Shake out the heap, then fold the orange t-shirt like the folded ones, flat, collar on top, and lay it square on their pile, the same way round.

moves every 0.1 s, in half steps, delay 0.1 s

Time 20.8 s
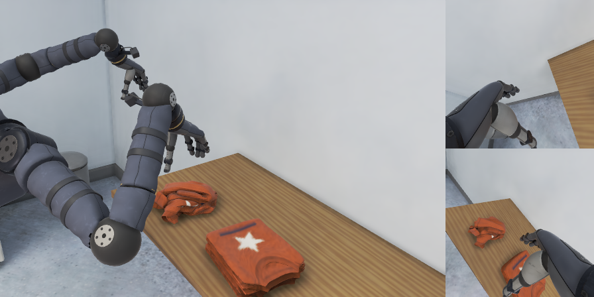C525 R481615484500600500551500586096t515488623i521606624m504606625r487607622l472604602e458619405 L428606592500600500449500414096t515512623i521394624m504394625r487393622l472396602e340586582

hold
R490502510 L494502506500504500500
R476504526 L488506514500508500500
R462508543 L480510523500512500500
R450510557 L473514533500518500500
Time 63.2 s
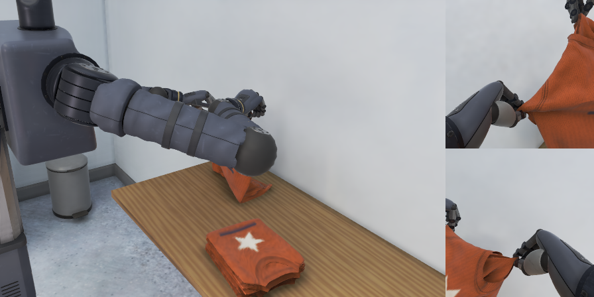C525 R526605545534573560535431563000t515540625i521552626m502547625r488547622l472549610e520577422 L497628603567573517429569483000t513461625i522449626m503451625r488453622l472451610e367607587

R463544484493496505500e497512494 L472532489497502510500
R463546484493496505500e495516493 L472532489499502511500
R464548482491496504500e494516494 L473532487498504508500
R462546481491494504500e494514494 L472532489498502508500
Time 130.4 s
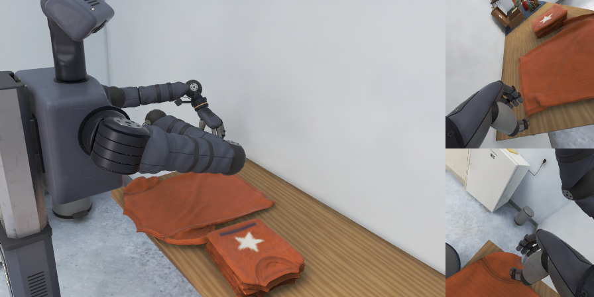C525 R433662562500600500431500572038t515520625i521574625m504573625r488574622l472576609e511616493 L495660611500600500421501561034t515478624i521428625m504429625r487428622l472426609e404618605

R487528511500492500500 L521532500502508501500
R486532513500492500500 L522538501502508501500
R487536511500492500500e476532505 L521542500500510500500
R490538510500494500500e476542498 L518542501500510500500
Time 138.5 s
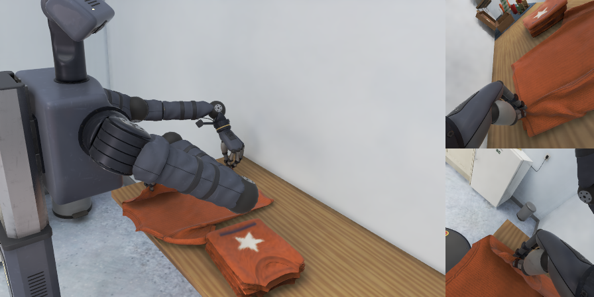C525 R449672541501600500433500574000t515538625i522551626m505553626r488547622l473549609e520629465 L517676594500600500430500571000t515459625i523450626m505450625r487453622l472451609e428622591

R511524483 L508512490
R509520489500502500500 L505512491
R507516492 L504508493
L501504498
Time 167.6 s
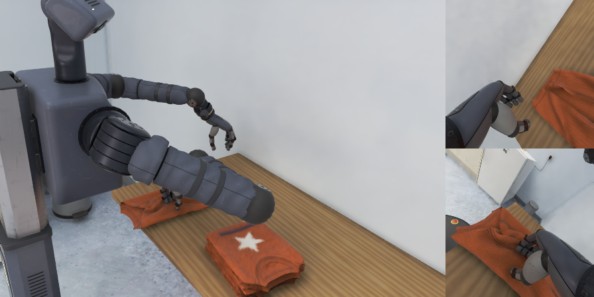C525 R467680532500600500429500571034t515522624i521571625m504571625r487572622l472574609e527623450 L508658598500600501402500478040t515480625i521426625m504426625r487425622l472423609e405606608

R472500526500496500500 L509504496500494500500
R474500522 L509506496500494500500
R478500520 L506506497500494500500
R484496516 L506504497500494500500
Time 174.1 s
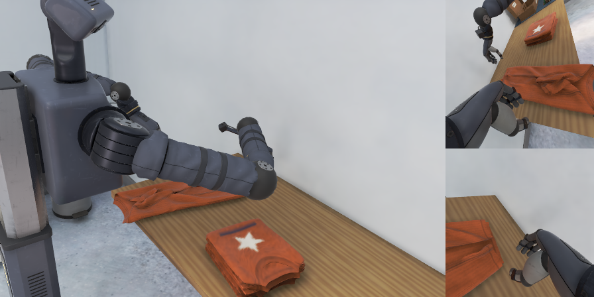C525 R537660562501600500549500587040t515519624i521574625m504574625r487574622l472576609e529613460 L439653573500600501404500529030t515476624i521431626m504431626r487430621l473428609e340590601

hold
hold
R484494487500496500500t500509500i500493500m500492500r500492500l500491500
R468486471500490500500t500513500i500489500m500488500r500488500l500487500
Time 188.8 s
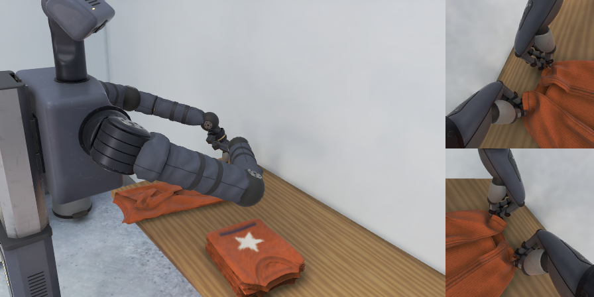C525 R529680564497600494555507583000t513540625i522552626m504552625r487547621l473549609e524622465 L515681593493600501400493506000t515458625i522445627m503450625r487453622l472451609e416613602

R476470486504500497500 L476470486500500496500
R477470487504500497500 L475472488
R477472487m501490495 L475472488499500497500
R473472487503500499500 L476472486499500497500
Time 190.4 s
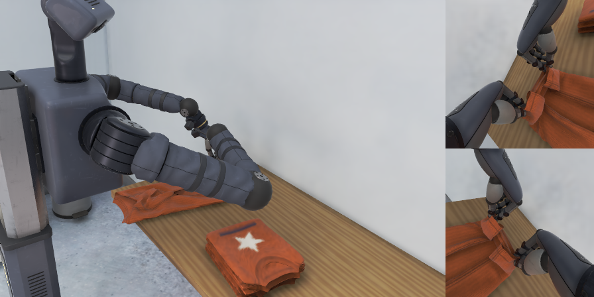C525 R515665556500600500555500583000t513541624i522551626m504552626r487547621l473549609e527620458 L501665585499600500400499506000t515458625i522445627m503450625r487453622l472451609e400607609

R469468482504500497500 L468470484
R462464481 L461464480499500497500
R460462478503500499500 L460460478500500496500
R460462478 L462462479
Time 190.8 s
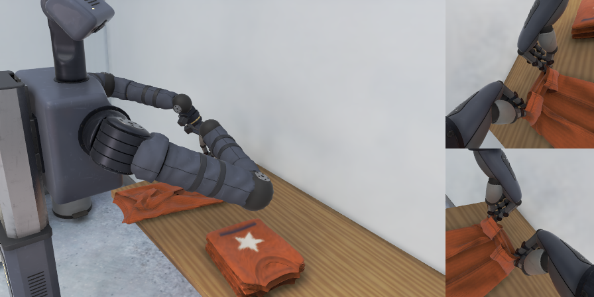C525 R508658553501600502555497583000t513541624i522551626m504552626r487547621l473549609e527619457 L494659581502600500400502506000t515458625i522445627m503450625r487453622l472451609e392605611

R462462479501500498500 L461462480499500497500
R461462480502500497500e505486507 L462462479
R459462479e506484510 L459462479499500497500
R460462478503500499500 L459462479499502497500
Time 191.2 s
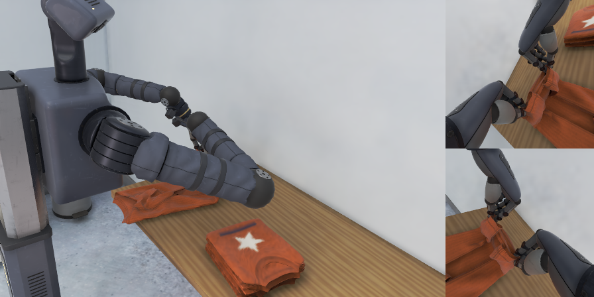C525 R499650548503600504555495583000t513541624i522552626m504552626r487547621l473549609e528616458 L485650577505600500400505506000t515458625i522445627m503450625r487453622l472451609e385602612

R460462478 L460462478499502497500
R462462479501498498500 L462462479
R461462480501498498500 L462462479499500497500
R461464480503500499500 L462464479
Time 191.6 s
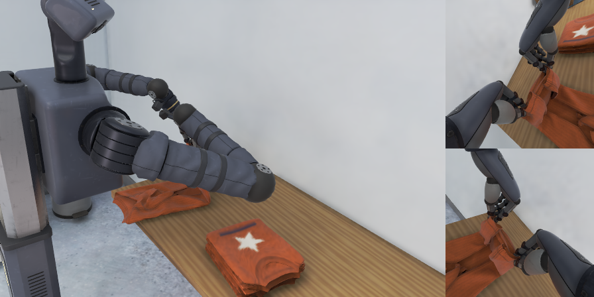C525 R491642543504600506555493583000t513541624i522552626m504552626r487547621l473549609e528614462 L477642572507600500400507507000t515458625i522445627m503450625r487453622l472451609e377598612

R469470482 L469470482
R477478487501500498500 L479478488501500498500
R490490494 L490490494
R497498498
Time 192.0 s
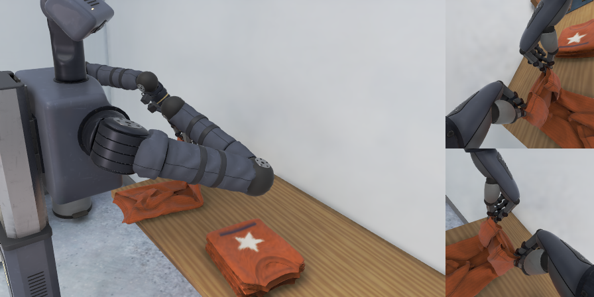C525 R485636540505600508555491583000t513541624i522552626m504552626r487547621l473549609e528613465 L471636569509600500401509506000t515458625i522445627m503450625r487453622l472451609e373596612

L500500500
hold
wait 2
R502500501 L502500501
R503500502 L503500502 B499500500
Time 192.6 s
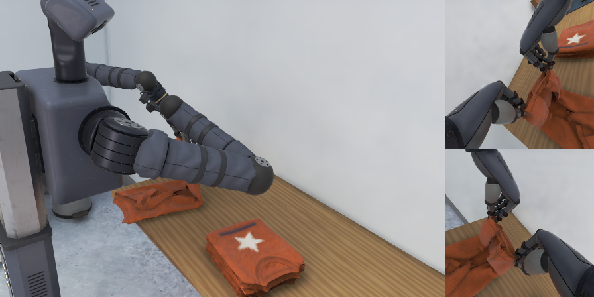C525 R485636540505600507555491583000t513541624i522552626m504552626r487547621l473549609e528613465 L471636569509600500401509507000t515458625i522445627m503450625r487453622l472451609e373596612

R504500505 L505498503 B497500500
R506498506 L506498506 B495500500
R508498507 L508498507e503492502 B494500500
R511500509 L510500508 B493500500
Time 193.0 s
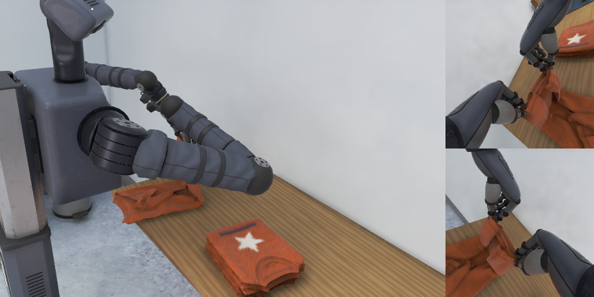C525 R485636540505600507555491583000t513541624i522552626m504552626r487547621l473549609e526613464 L471636569509600500401509507000t515458625i522445627m503450625r487453622l472451609e373596611

R513500510 L513500510 B492500500
R515500511 L517500511 B491500500
R517498511 L517498514 B489500500
R517500514 L517500514 B488500500
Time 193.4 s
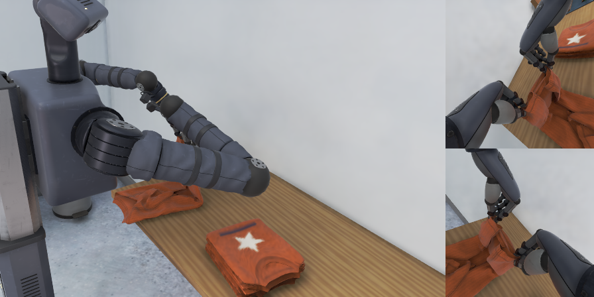C525 R485636540505600507555491583000t513541624i522552626m504552626r487547621l473549609e524612460 L471636569508600500401508507000t515458625i522445627m503450625r487453622l472451609e372596609

R519500515 L519500515 B488500499
R523498517 L521500516 B487500499
R524500518 L523500517 B486500500
R524500518e504490497 L524498518 B485500500
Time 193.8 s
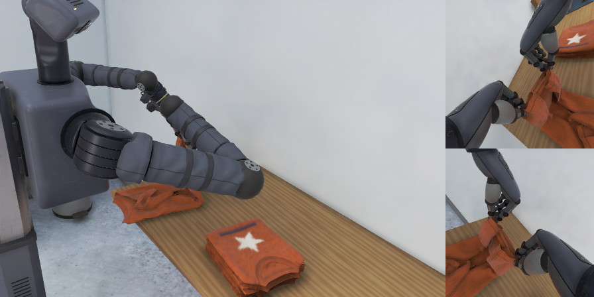C525 R485636540505600507555491583000t513541624i522552626m504552626r487547621l473549609e519612456 L471636569508600500401508507000t515458625i522445627m503450625r487453622l472451609e370596606

R524498518 L524498518 B484500500
R524498518 L524500518 B484500500
R526500519 L525500521 B484500500
R527500522 L527500522 B483500500
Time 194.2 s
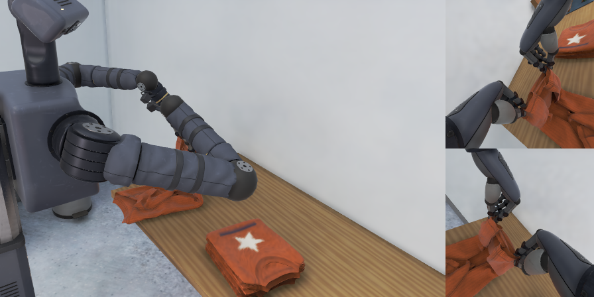C525 R485636540505600507555491583000t513541624i522552626m504552626r487547621l473549609e515610452 L471636569509600500401508507000t515458625i522445627m503450625r487453622l472451609e369596601

R527500522 L527500522 B483500499
R525498521 L525498521 B483500499
R528500520 L528498520 B483500500
R528500520 L528500520 B483500500
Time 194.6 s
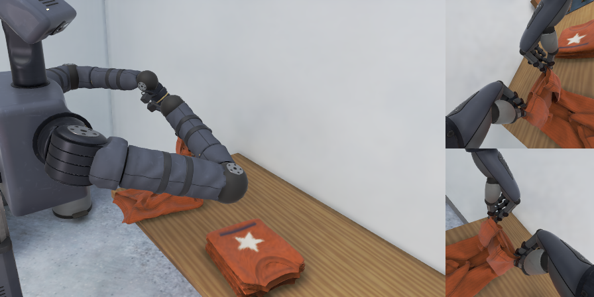C525 R485636540505600507555491583000t513541624i522552626m504552626r487547621l473549609e509610448 L472636569508600500401508507000t515458625i522445627m503450625r487453622l472451609e368597597

R526500519 L528500520 B483500500
R525498521 L525500521 B484500500
R525498521 L523500520 B484500500
R525500521 L523500520e519494499 B485500500
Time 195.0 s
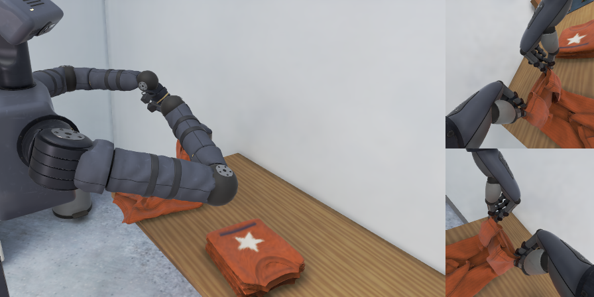C525 R486636540505600507555491583000t513541624i522552626m504552626r487547621l473549609e503609445 L472636569509600500401508507000t515458625i522445627m503450625r487453622l472451609e366597592

R523500517e502492505 L524500518 B485500499
R523500517 L523498517 B486500499
R522500514 L521498516 B487500500
R519500515 L519498515 B488500500
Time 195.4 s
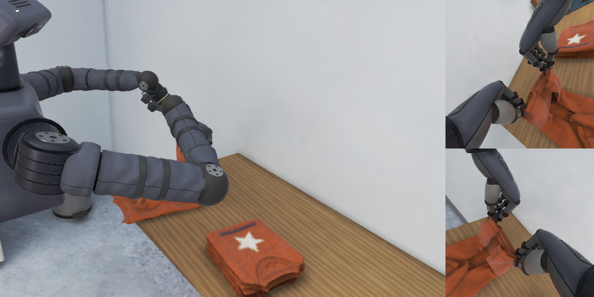C525 R486636540505600507555491583000t513541624i522552626m504552626r487547621l473549609e498608442 L472636569508600500401508507000t515458625i522445627m503450625r487453622l472451609e366597588

R517498514 L517500514 B488500500
R517498511 L516500513 B489500500
R515498511 L515500511 B491500500
R513500510 L513500510 B492500500
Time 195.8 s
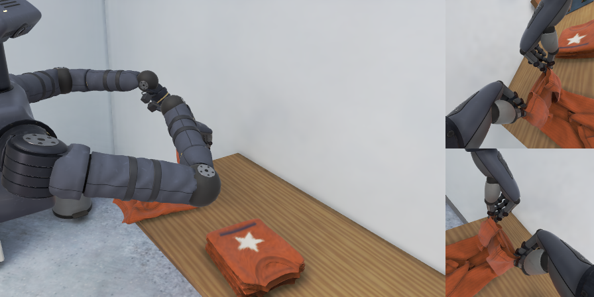C525 R486636540505600507555491583000t513541624i522552626m504552626r487547621l473549609e494608441 L472636569509600500401509507000t515458625i522445627m503450625r487453622l472451609e365597584

R511502509 L513502510 B493500500
R510500508 L510500508 B495500500
R506500506 L505500503 B496500500
R505500503 L505500503 B497500500
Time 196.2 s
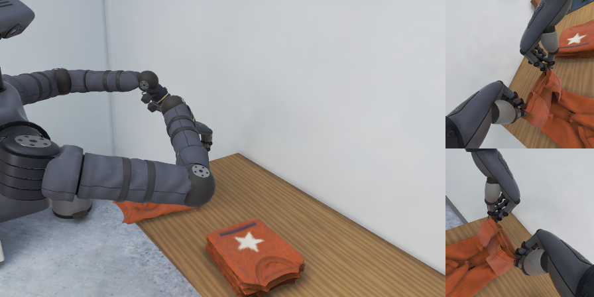C525 R486636540505600507555491583000t513541624i522552626m504552626r487547621l473549609e492607440 L472636569509600500401509507000t515458625i522445627m503450625r487453622l472451609e365597583

hold
hold
hold
hold
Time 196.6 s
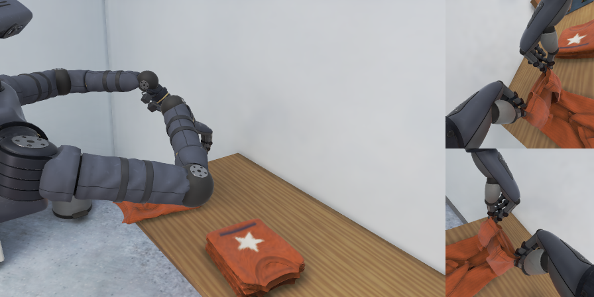C525 R486636540505600507555491583000t513541624i522552626m504552626r487547621l473549609e492607440 L472636569509600500401509507000t515458625i522445627m503450625r487453622l472451609e365597582

hold
hold
R490504492503500499500 L489504496499500497500
R480510487504502497500 L475510491498498495500
R469516478507502495500 L464516487499498493500
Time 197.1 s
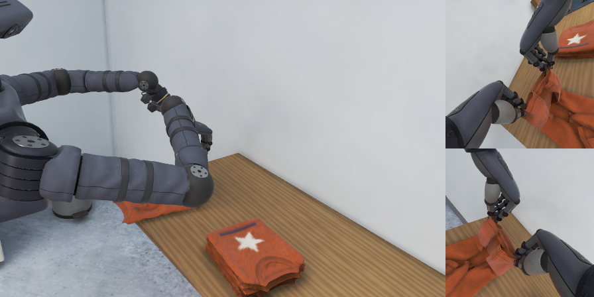C525 R485637539506599508555490583000t513541624i522552626m504552626r487547621l473549609e492609439 L471637569510599500401510507000t515458625i522445627m503450625r487453622l472451609e362598583

R462520474508502493500 L458518486499498490500
R462524474508502493500 L454522484500496488500
R463524477509502496500 L455522482500496488500
R463524477509502496500 L457524483499498490500
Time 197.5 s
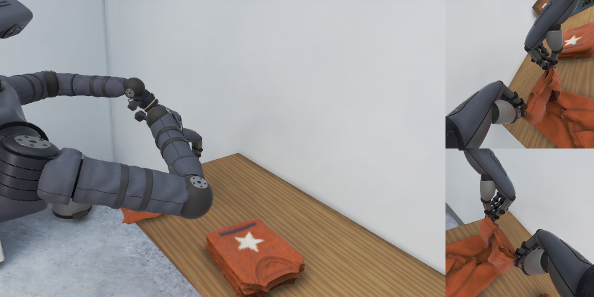C525 R477641535511598515556482581000t513541624i522552626m504552626r487547621l473549609e491615434 L462641566518598500402518504000t515458625i522444627m503450625r487453622l472451609e350601584

R464524475507502495500 L459524484499498490500
R464526478508502493500e493522487 L460526482499498490500
R463528480508504493500e493522492 L460526482499498490500
R463530480508504493500 L461528483500498488500
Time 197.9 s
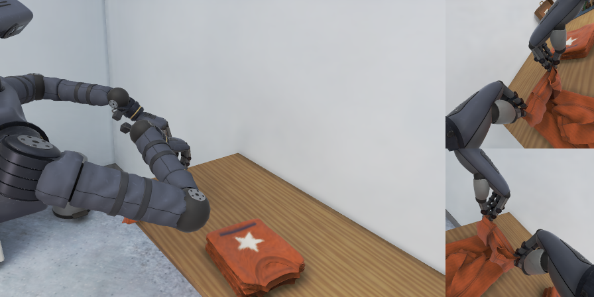C525 R469646530515597521556474579000t513541624i522551626m504552626r487547621l473549609e490620431 L453646562525597499403525503000t515458625i522444627m503450625r487453622l472451609e339604583

R463530480508502493500 L461530483500498488500
R462530481508502493500 L461530483500498488500
R464532482507502495500 L462532481499498490500
R464534482508502493500 L464532482499498490500
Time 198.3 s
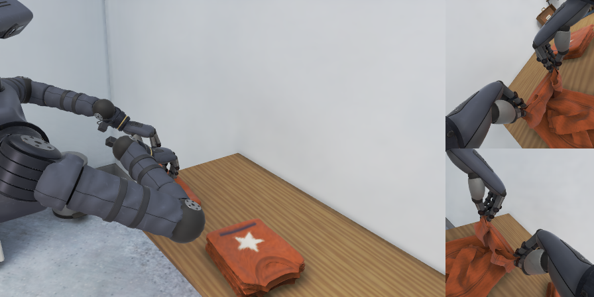C525 R462653526520594527556466575000t513541624i522551626m504553626r487547621l473549609e486627430 L445653558534594500406534501000t515458625i522444627m503450625r487453622l472451609e328607580

R464534482508502493500 L464534482501496489500
R464534482508502493500 L464534482501496489500
R466534483508502493500e481528496 L464534482500498488500
R466534483508502493500e480526498 L466534483500498488500
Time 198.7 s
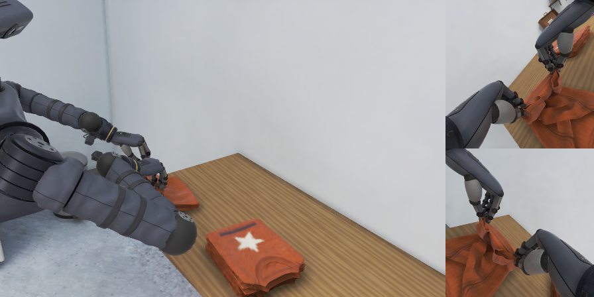C525 R454660523525591532556459572000t513541624i522551626m504553626r487547621l473549609e482634429 L438660554541591501409541499000t515457625i522444627m503450625r487453622l472451609e319611576

R466534483508504493500e479530497 L466536483499498490500
R466536483507504495500e477532496 L467536482500498491500
R467536482507504495500e475530495 L469536482500498491500
R469536482507504495500e475530495 L469536482500496491500
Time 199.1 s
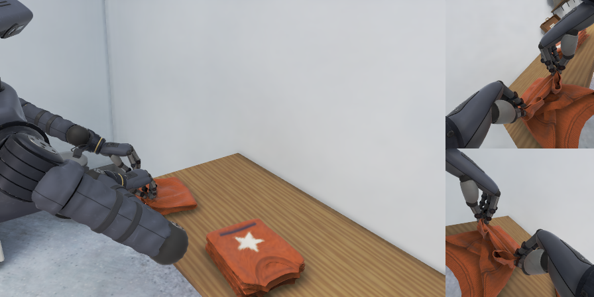C525 R447667519530588537555452568000t513541624i522551626m504553626r487547621l473549609e477641428 L430667551548588501412548497000t515457625i522444627m503450625r487453622l472451609e311616570

R470536483505504496500e476528498 L470536483502496492500
R476532486504502497500 L476532486501496494500e473526471
R483522490504502497500 L483524493e482516479
R493512496 L491512495e489510487
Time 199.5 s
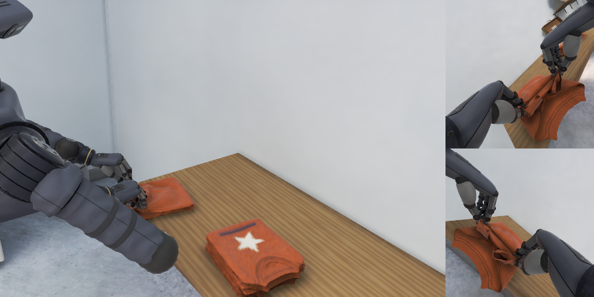C525 R441674516534585540555448565000t513541624i522551626m504553626r487547621l473549609e473645427 L425674548552585503415553495000t515457625i522444627m503450625r487453622l472451609e305622564

Le496504495
R500500500 L500500500
hold
hold
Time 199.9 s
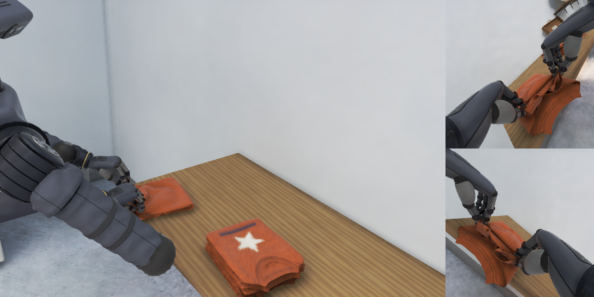C525 R441675516534585540555447564000t513541624i522551626m504553626r487547621l473549609e472646428 L424675547552585503415552495000t515457625i522444627m503450625r487453622l472451609e304622563

hold
R495502497501500498500 L495500497500498496500
R490504494504502497500 L491502495501498494500
R486506492505502496500 L487506490501496494500
R485508489506502494500 L485506489500496491500
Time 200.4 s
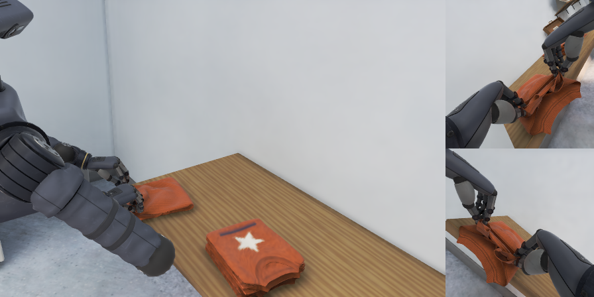C525 R439676515536584542555445563000t513542624i522551626m504553626r487547621l473549609e471647428 L423675547555584504417555494000t515457625i522444627m503450625r487453622l472451609e301625559

R487512490507502492500 L485508489500496491500e473528453
R488514493508502493500 L486510492501496489500e474534444
R488516493509502491500 L490510492501496487500
R488516493509502491500 L489514496501494487500
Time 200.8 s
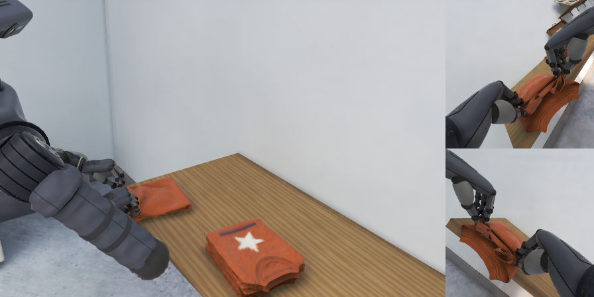C525 R437678514541579545553439559000t513542624i522551626m504553626r487547621l473549609e467650427 L420677545561579506421561492000t515457625i522444627m503450625r487453622l472451609e295633546

R491514495508502493500 L489512499501496489500
R495512497507502495500 L492512498502496492500
hold
L500502500
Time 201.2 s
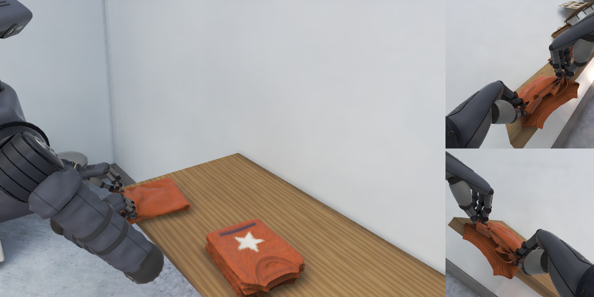C525 R435681513545574549550433555000t513542624i522551626m504553626r487547621l473549609e465652427 L419679544566574508426567490000t515457625i522444627m503449625r487453622l472451609e292642530

hold
hold
hold
hold
hold
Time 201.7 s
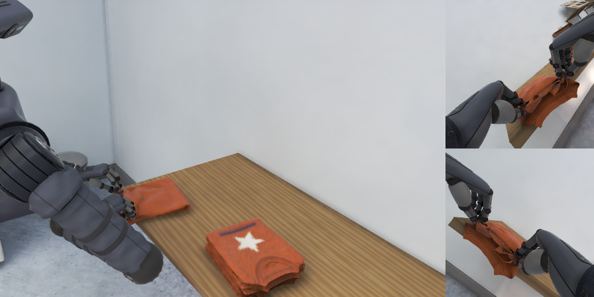C525 R435681513545574549550433555000t513542624i522551626m504553626r487547621l473549609e465652427 L419679545566574509426567490000t515457625i522444627m503449625r487453622l472451609e292642530

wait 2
Rt505529486i498483492m501491495r500502501l499501500 Lt504469485i497520491m502507496r500498500l500498500
Rt504513494i499497498m501500497r500509501l499505500 Lt502486493i498508496m501498498r500493500l499494500
Rt503494499i500506499m500509499r500513501l499513501 Lt500507499i497492500m501489500r499484500l498482501
Rt503486500i501513500m500511499r500513500l500515500 Lt499516500i494486501m500489500r500487500l500483500
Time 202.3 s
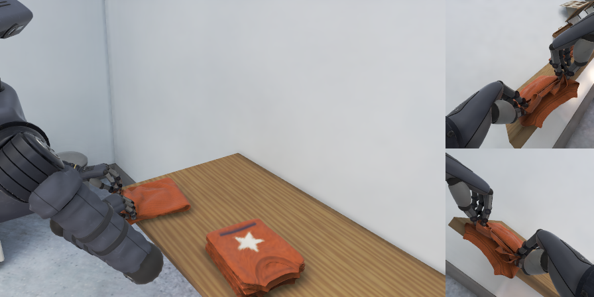C525 R435681513545574549550433555000t513542623i521554626m504556625r487554622l472554610e465652427 L419679545566574509426567490000t515456624i524444626m504445625r487446622l471445610e292642531

Rt503484501i501516500m500511500r501507499l500511500 Lt501519500i497489499m501488500r501492499
Ri500511500m500506500r501507500l501506499 Lt500513500i498492498r501494500
Rt500496500i500503499m500502500r500505500l501504500 Lt500504500i499498499m500497500
Ri500498499 Ll500499500
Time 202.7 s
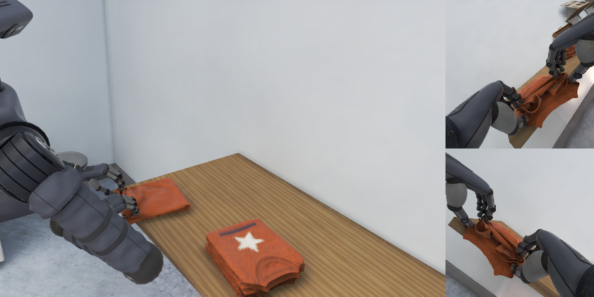C525 R435681513545574549550433555025t515527624i521567625m504566625r488564622l472566609e465652427 L419679545566574509426567490025t515473624i520432625m504433625r488436622l472433609e292642530

Rt500501500i500498500l500502500 Li500502500
Lt500495500i501500500r500503500l500503500
Lt500491498i500502499m500502499
Rt500501500 Lt501489497i500503499
Lt500494498r500502500l500502500
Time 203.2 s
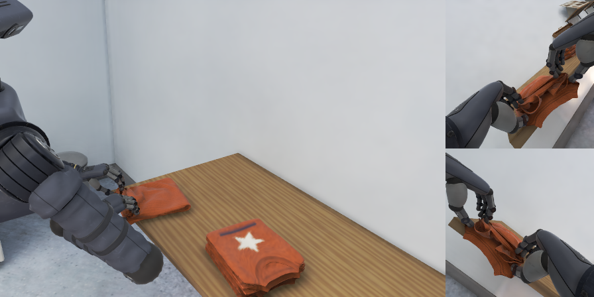C525 R435681513545574549550433555023t515528624i521566625m504566625r487566622l472568609e465652427 L419679545566574509426567490017t515467624i521434625m504435625r488437622l472435609e292642530

Lt500499500i500501500
Lt500502501i500499500
Lt500503501m500500501
Li500499501
Lt500503501i500499501
Rt500502500i500499500r500495500l500495500 Li500499501 B496500500
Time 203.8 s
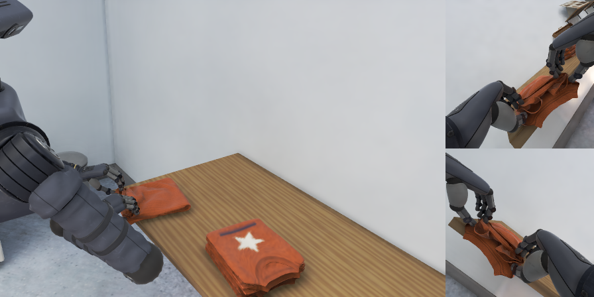C525 R435681513545574549550433555022t515528624i521566625m504566625r487566622l472568609e465652427 L419679545566574509426567490015t516465623i521435625m504436625r488439622l472437609e292642530

Rt500507499i500497499m500499500 Lr500501500l500501500 B483500500
Ri500496499 L497498496 B467500500
Rm500498500r500498500l500498500 Lt500505501i500501500m500499500r500495500l500495500 B455500500
Rt500495501i500502501m500500501r500505500l500505500 B451500500
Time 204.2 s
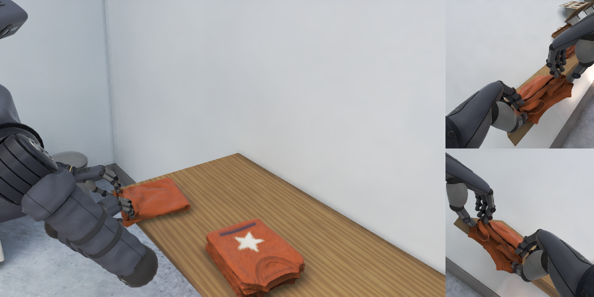C525 R428681508545575549551434555015t515534623i521562624m504565625r487561622l472563609e456652419 L412680539566575508426567490017t515467624i521434625m504436625r488439622l472437609e282642523

Rl500505500 B454500501
Rm500501500 B464500501
B480500500
hold
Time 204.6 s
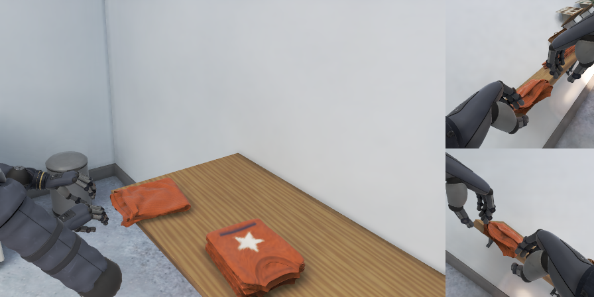C525 R413680496545574550550433555021t515529624i521565625m504565625r487566622l472568609e443652410 L396679527567574509427567490022t515472625i521435625m504435625r488434622l472432609e270642513

hold
hold
hold
L497498498
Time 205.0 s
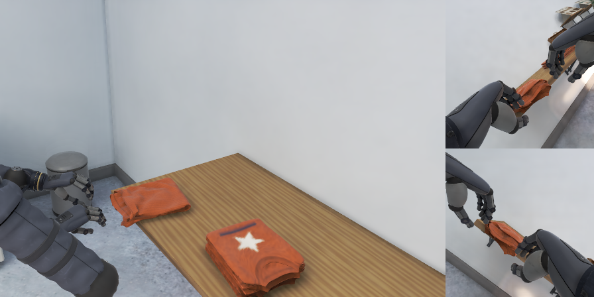C525 R414681496545575549551433555021t515529624i521565625m504565625r487566622l472568609e443652410 L397680528566574509426567490022t515472625i521435625m504435625r488434622l472432609e270642514

hold
hold
hold
hold
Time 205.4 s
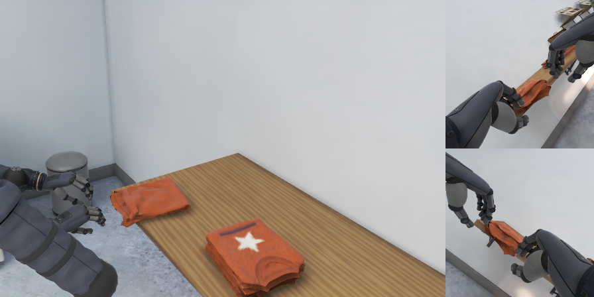C525 R413681496545574549550433555021t515529624i521565625m504565625r487566622l472568609e443652410 L397679528566574509426567490022t515472625i521435625m504435625r488434622l472432609e270642513

Ri500501500
R503502502505500496500t500491500i500509500m500509500r500508500l500509500 L503500499501498494500t500508500i500491500m500492500r500492500l501492500
R509504505509498491500t500483500i500517500m500517500r500514500l500517500 L502504501503496486500t500517500i500483500m500483500r500486500l500484500
R511506504516496488500t500476500i500524500m500524500r500521500l500520500 L497508501504492481500t500524500i500476500m500476500r500479500l500478499
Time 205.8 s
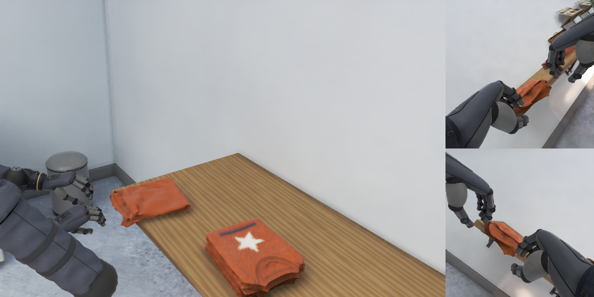C525 R414681497546572551549431553030t515525625i521569626m504570625r487570622l472572610e443652410 L397679528569572510429569490030t515475625i521431625m504431625r488430622l472428610e271647503

R514508503519496486500t500478500i500521500m500518501r501517501l501517498 L497510501505490478500t500522500i500479500r500483501l500480497
R518510505519496483500m500513500r500515500 L501512503506490476500m500486500r500485500
R518512508519496483500l500506498 L503512504506490476500r500491499
R517512510520496484500r500505499e500498509 L504510505505490475500e559524427
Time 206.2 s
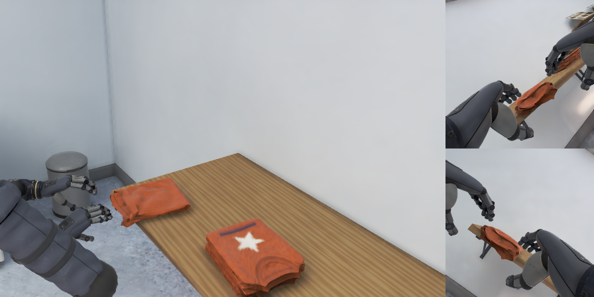C525 R417682498552559561539419545077t515501625i521593626m504592626r488592622l473592608e444652409 L397681528579559517442581489077t515499625i521407626m504408626r488408623l472405607e284657473

R516510509520496484500 L504510505505490475500i500499500e550518455
R517508510519496483500 L503510506506490473500e547516469
R518510508519496483500 L505512507507490474500e546514480
R520512509520496484500 L508512507506492476500e542514491
